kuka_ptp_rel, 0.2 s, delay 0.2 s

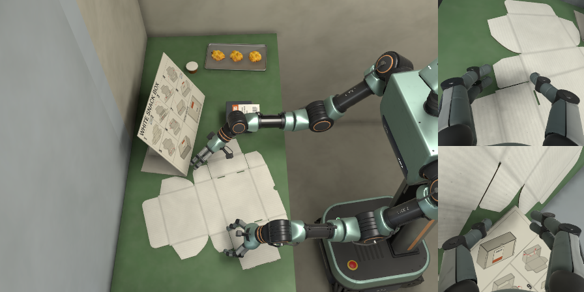R joints 39 2 62 17 -55 -52, 779 -211 833, 71 20 -67, 41 67 63, 66, tips 0 -42 146, 12 40 147, -12 40 147. L joints 25 -7 82 10 -62 83, 708 130 823, 69 -26 -67, -19 -96 19, 65, tips 0 42 145, 12 -41 147, -12 -41 147. Torso joints 641. Base. Camera 743 749 2368, -3 -55 -83, -99 14 -6

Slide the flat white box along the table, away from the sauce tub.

R: PTP_REL {A1 0.17, A2 -0.13, A3 -0.72, A4 -0.05, A5 0.46, A6 -0.11}
R: GRIP(66.2)
L: PTP_REL {A1 0.05, A2 0.07, A3 -0.45, A4 0.11, A5 0.32, A6 -0.06}
L: GRIP(65.7)
